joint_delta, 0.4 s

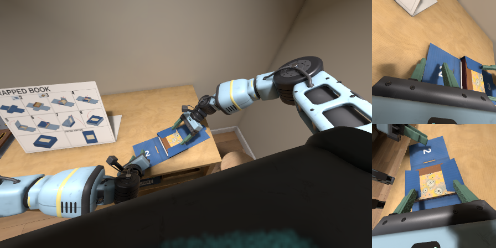R joints 108 29 -131 81 -10 38 -108, 486 -80 40, -15 74 -65, 98 20 0, 92. L joints 85 34 -115 124 -2 -87 -47, 436 123 31, 80 -3 -60, 21 -93 32, 40. Torso joints 462. Base. Camera 149 -21 572, 58 -17 -79, -28 -96 0

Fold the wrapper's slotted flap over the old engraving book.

R499499499499499498500500 L503540523543464535543499 B500500500
